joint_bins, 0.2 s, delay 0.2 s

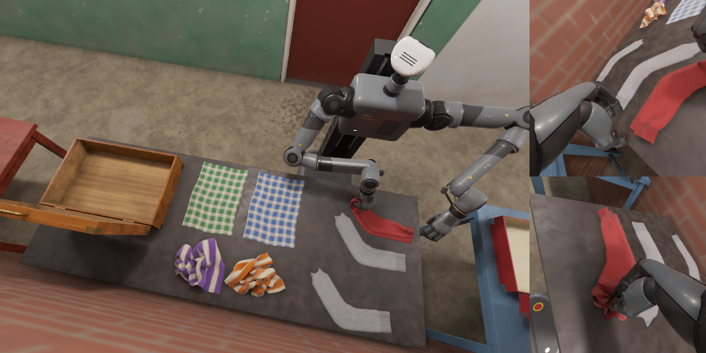R joints 34 30 -65 126 29 -91 49, 379 41 821, -23 -15 -96, 78 56 -28, 0, tips 17 33 124, 24 49 124, 6 50 125, -13 47 121. L joints 9 107 -30 132 76 -28 20, 482 310 901, 0 0 -100, -87 48 0, 40, tips 17 -18 123, 26 -75 124, 6 -75 124, -15 -75 121. Torso joints 615. Base. Camera 830 -405 1999, -39 -4 -92, -16 99 3

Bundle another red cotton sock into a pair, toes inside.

140 115 134 105 148 117 123 0 128 128 128 128 128 128 128 128 128 128 128 128 128 128 128 128 128 128 128 106 128 128 128 128 128 128 128 128 128 128 128 128 128 128 128 128
